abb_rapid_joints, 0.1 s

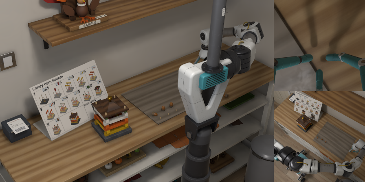R joints 82 60 -111 57 -78 64 -39, 563 -519 35, -1 0 -100, -83 -56 0, 33, tips 0 -23 199, 20 11 199, -19 11 200. Torso joints 436. Base. Camera -1100 1053 1482, 69 -45 -57, -54 -84 0
MoveAbsJ [81.8,59.8,-111.0,56.8,-77.7,64.1,-39.0], vmax, fine, tool0;
g_MoveTo 32.6;
Set_thumb [0.0,-22.9,199.2];
Set_index [19.7,11.2,199.4];
Set_middle [-19.5,11.3,199.7];
Set_torso [435.8];
Set_base [0.0,0.0,0.0];

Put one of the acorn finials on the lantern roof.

MoveAbsJ [81.6,59.8,-111.0,56.8,-77.7,63.6,-38.5], vmax, fine, tool0;
g_MoveTo 33.0;
Set_thumb [0.0,-23.1,199.2];
Set_index [20.0,11.3,199.5];
Set_middle [-19.8,11.4,199.8];
Set_base [0.1,0.0,0.0];
